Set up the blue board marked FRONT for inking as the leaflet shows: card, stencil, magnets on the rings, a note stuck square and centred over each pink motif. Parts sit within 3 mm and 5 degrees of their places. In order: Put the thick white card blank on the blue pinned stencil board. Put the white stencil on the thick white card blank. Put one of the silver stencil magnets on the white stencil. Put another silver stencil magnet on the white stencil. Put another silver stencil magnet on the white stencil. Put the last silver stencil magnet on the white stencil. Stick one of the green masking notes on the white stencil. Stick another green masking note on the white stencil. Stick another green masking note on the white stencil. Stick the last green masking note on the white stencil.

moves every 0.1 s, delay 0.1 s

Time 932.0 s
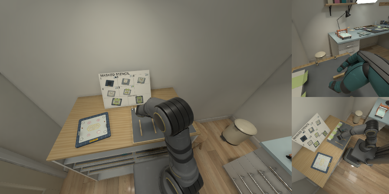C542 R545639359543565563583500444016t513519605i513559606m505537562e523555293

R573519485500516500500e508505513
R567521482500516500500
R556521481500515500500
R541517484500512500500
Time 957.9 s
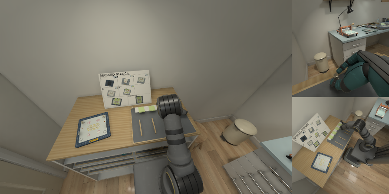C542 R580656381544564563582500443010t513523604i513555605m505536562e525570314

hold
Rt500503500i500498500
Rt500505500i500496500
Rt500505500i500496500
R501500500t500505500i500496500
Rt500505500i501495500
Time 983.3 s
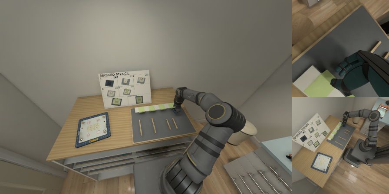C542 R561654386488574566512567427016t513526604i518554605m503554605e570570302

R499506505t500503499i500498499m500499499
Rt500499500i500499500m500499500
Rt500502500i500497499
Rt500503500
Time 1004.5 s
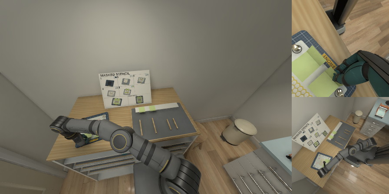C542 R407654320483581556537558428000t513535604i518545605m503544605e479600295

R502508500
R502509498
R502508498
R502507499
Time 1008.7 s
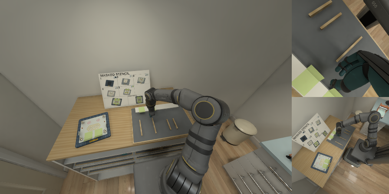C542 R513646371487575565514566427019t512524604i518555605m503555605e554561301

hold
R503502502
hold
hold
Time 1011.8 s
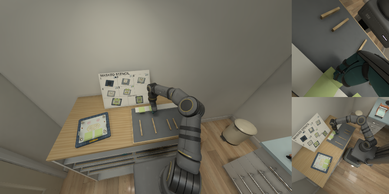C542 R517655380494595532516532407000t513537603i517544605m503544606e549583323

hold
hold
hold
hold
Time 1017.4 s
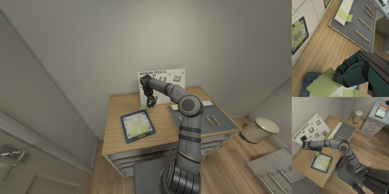C542 R506637377458591498589541479000t513535604i517544605m503543605e550576319

R487502502499466503500
R486503502499466503500
R486504502499466503500
R485505502500466504500
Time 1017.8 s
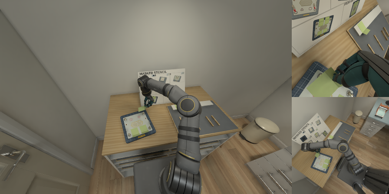C542 R501638377460589477587545520000t513535604i517544605m503543605e549578320

R485505502500466504500
R485506502499466504500
R486506502499467503500
R486508501499467503500
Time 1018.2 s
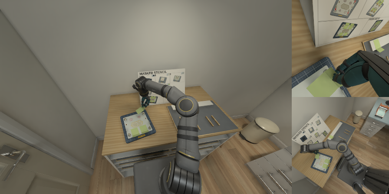C542 R497640377467587463573548549000t513535604i517544605m503543605e548580322

R486508501500466503500
R485509501499466504500
R486509501499466504500
R486510501499466504500
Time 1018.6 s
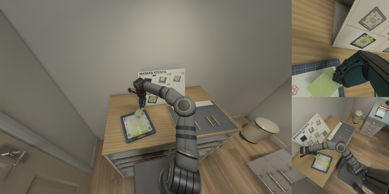C542 R492643377481586452546551572000t513535604i517544605m503543605e547583324

R487511501500466504500
R487512500499466504500
R488513500499466503500
R489513500499467503500
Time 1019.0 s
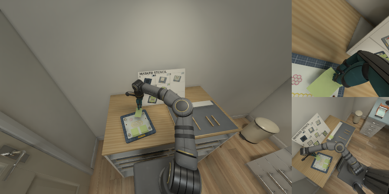C542 R487647377501584446507554584000t513535604i517544605m503543605e545588326

R490513500500468503500
R492512500500471503500
R493511499500476503500
R496507500499485502500
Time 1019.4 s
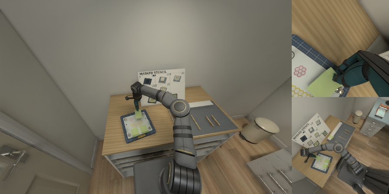C542 R485652377517584449475554581000t513535604i517544605m503543605e544592328

hold
hold
hold
R501500499499497503500
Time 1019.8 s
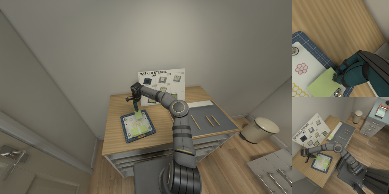C542 R484653377519584449470554579000t513535604i517544605m503543605e544594328

R502501499499495506500
R502503499498494507500
R502504499498495506500
R501505499
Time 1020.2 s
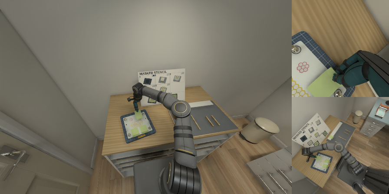C542 R484654377517584449462553575000t513535604i517544605m503543605e546595329

R500506501
R500508501
R499509502
R500508502
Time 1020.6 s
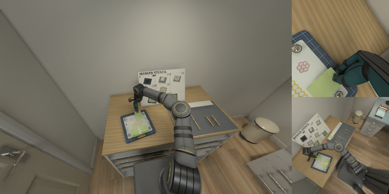C542 R484656377516584449460553575000t513535604i517544605m503543605e547596329

R500507502
hold
hold
hold
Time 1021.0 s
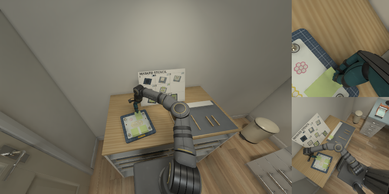C542 R484658378516584449460553575000t513535604i517544605m503543605e546598329

R500499501t500504499i500497499m500499500
Rt500501500i500499500
R500498502t500499500i500501500m500501500
R499497503t500499500i500501500
R498495506t500498500i500502500m500502500
R497493507t500498500i500503500m500503500
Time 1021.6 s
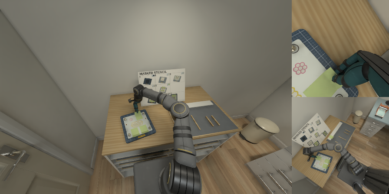C542 R484658378516584449460553575000t513533604i517546605m503544606e546598329

R498491508t500495500i500506500m500508500
R498488507t500492500i500508500m500509500
R498480505
R499473503m500504500
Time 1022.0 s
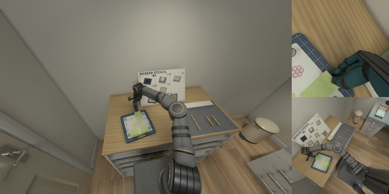C542 R483655381516584449460553575010t513528604i517551605m503551605e543598330

R500477502
hold
hold
hold
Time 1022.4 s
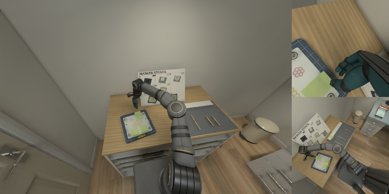C542 R483648382516584449460553575018t513524604i517555605m503555605e541595329

R506497500499508501500t500499500i500501500
R513494500499516501500
R521490500498526502500
R526489499498531502500
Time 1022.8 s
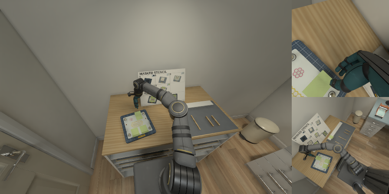C542 R485647382510584447468554578019t513524604i517555605m503555605e543594329

R529489499498534503500
R531490498498534503500e533489488
R534491498498535503500
R535492497497535502500
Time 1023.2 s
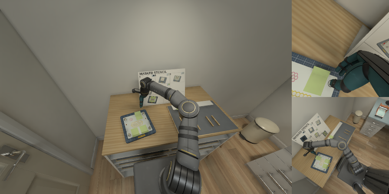C542 R493643381485583446499555584019t513523604i517556605m503555605e553590325

R536492497497535502500
R537493497497534502500
R538494497497534503500
R540495496497534503500
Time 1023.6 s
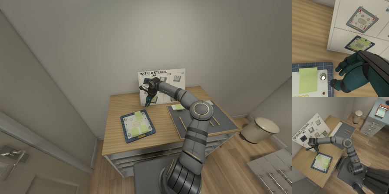C542 R505641381462580455531558576019t513523604i517556605m503555605e564586319

R540496496498535502500
R541496495498535502500
R541497495497535502500
R541498495497534503500
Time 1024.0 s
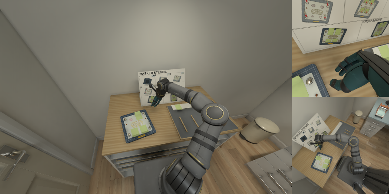C542 R520639380442578475560561552019t513523604i517556605m503555605e574580309

R540499496497534502500
R540500495497534502500
R540500495497534502500
R540502495498534502500
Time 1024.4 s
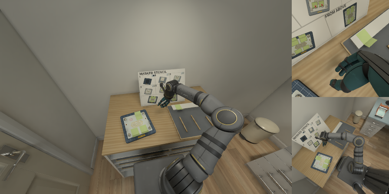C542 R533639379434575498573564522019t513523604i517556605m503555605e578576300

R539502495498535502500
R538503495498535502500
R537503495497535503500
R537504496497534502500
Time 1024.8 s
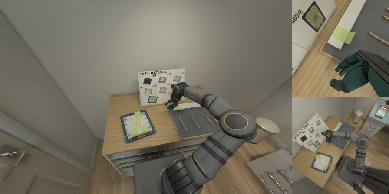C542 R547640378437574524574567489019t513523604i517556605m503555605e580572294

R535505496497534502500
R534506496497534502500
R532507496498535502500
R531508496498535502500
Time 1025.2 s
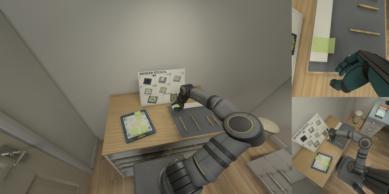C542 R558642377447573543563568462019t513523604i517556605m503555605e580571291

R529509496498535502500
R527509497498534503500
R525510498497534502500
R523510498497533502500
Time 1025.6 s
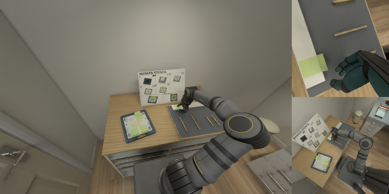C542 R568645376467573560540568439019t513523604i517556605m503555605e579569289

R518510499498530502500
R514508499499524502500
R508505499499515501500
hold
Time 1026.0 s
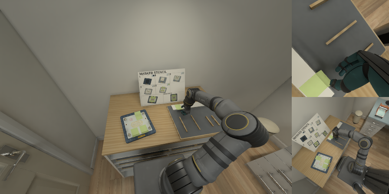C542 R576648376487574566514567427019t513523604i517556605m503555605e578569291

hold
hold
R500506506t500502500i500497500m500498500
R499512512t500503500i500498500
R498516516t500506499i500496499m500497499
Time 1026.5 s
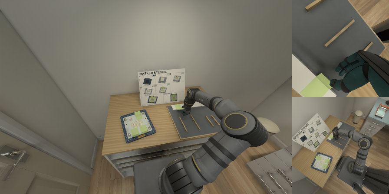C542 R576649377489574566513567427018t513524604i517554605m503554605e578570293

R497516516t499500500i500499500m500499500
R498513513t500503499i500497499m500498499
R498510510t500499500i500500501m500500501
Rt500502500i500499500m500499500
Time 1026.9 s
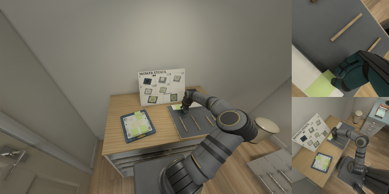C542 R575654381488575566513567427013t513527604i517552605m503552605e579574297

Rt500504499i500497499m500498499
Rt500499501i500501500m500501500
R500500500m500501500
hold
Rt500502500i500498500m500498500
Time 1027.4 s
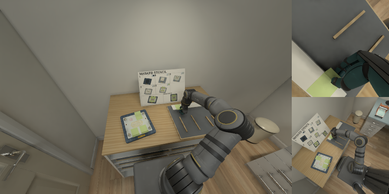C542 R575655383489574566513567427013t513527605i517552605m503552605e579575298

Rt500505500i500495500m500495500
Rt500505500
Rt500505500i500495500m500495500
Rt500505500i500495500m500495500
Rt500505500i500495500m500495500
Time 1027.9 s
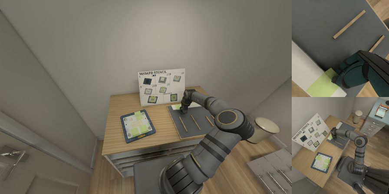C542 R575655383489574566513567427002t513532605i517547606m503547605e579575298

R500500501499500500500t500502499i500497499m500499500
R500498502492500499500t501513495i500491496m500496498
R499497503484500497500t503523488i499485492m501493495
R499496504478500496500t504527485i498483490m501491494
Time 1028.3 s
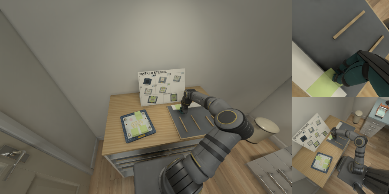C542 R575655383489577562513563424000t513535604i518544605m503544605e578576301

R499496504476500495500i498482490
R500496503476500496500t503524487m500490494
R500496503477500496500i498481490m500489494
R499497502484500497500
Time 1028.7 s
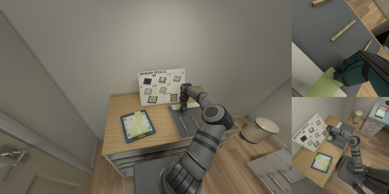C542 R575655383493592538516539409000t513538603i518545605m504545605e571585314

R499497501491500498500
hold
R500498499
R500498499
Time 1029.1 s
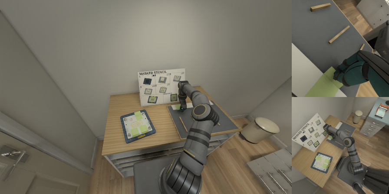C542 R575655383495596528517528406000t513538603i518545605m506545605e568589318

R500498499499500499500
R500497501492500498500
R500497502485500497500
R499498502486500498500t504522488i498480490m498488493
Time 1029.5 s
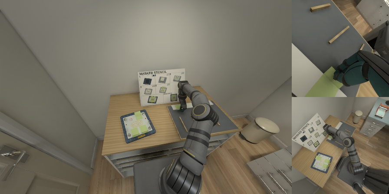C542 R575655383495596526517527405000t513538603i518545605m506545605e568589319

hold
R500498499497500499500
hold
hold
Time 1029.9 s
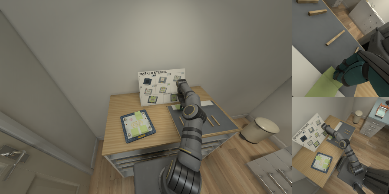C542 R575654384497599514517515403000t514537603i519545605m508545605e562597325

hold
R500495497505500501500t503520490i498483492m497489494
R501487494510500502500t502515494i498486494m496490495
R501478491516499503500t502511495i499488495m496491495
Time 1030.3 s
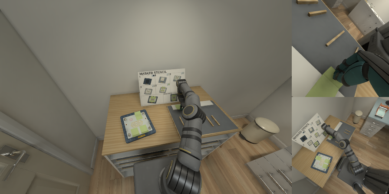C542 R575654384497599515517515403000t514538603i518545605m508545605e562596324

R499474489517496504500t502509496i499491496m498493496
R491475491513487504500t502508497i498493497m501497498
R483480494507477505500t501508497
R477485497502470504500t501507498i499494498m500498499
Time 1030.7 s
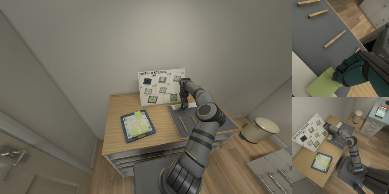C542 R573645381491594533524535409000t515535604i518544605m504543604e570579311

R473488498499467504500t500506498
R471489498498467503500i499494498
R468490498498467503500t500506498m500498499
R467491499499467504500t501505498
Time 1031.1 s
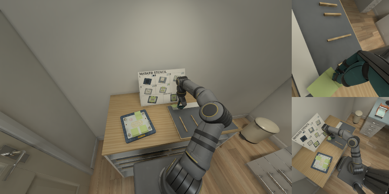C542 R564641380475593526555536424000t514535604i518544606m504544604e569575309

R465492499499467504500i500495498
R464493499499467504500m500499499
R462495498499467503500
R460496498499467504500t500505498
